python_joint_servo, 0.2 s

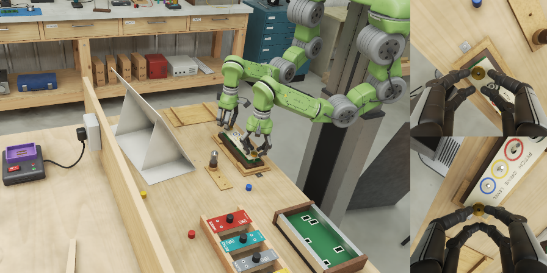R joints -15 -24 71 63 124 143 103, 446 -98 68, 0 0 -100, 80 60 0, 17, tips 18 -16 145, 18 17 146, -18 6 145, -18 -3 146. L joints -16 -27 69 71 59 -147 -143, 424 97 67, 0 0 -100, 79 -62 0, 30, tips 19 23 146, 18 -23 146, -18 -13 146, -18 12 146. Torso joints 753. Base. Camera 1110 1011 837, -39 -75 -54, -91 41 8
right.servo_j([-0.265, -0.419, 1.241, 1.104, 2.168, 2.491, 1.790])
right.gripper.move(0.017)
right.move_thumb(0.018, -0.016, 0.145)
right.move_index(0.018, 0.017, 0.146)
right.move_middle(-0.018, 0.006, 0.145)
right.move_ring(-0.018, -0.003, 0.146)
left.servo_j([-0.286, -0.480, 1.202, 1.235, 1.032, -2.561, -2.489])
left.gripper.move(0.030)
left.move_thumb(0.019, 0.023, 0.146)
left.move_index(0.018, -0.023, 0.146)
left.move_middle(-0.018, -0.013, 0.146)
left.move_ring(-0.018, 0.012, 0.146)
torso.move(0.753)
base.move(0.000, 0.000, 0.000)

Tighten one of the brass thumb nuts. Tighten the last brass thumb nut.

right.servo_j([-0.266, -0.418, 1.243, 1.103, 2.166, 2.495, 1.794])
right.gripper.move(0.002)
right.move_thumb(0.018, 0.014, 0.127)
right.move_index(0.016, -0.028, 0.115)
right.move_middle(-0.018, -0.037, 0.110)
right.move_ring(-0.018, 0.040, 0.109)
left.servo_j([-0.284, -0.484, 1.203, 1.239, 1.033, -2.562, -2.490])
left.gripper.move(0.040)
left.move_thumb(0.019, 0.027, 0.147)
left.move_index(0.018, -0.027, 0.146)
left.move_middle(-0.018, -0.024, 0.146)
left.move_ring(-0.018, 0.024, 0.146)
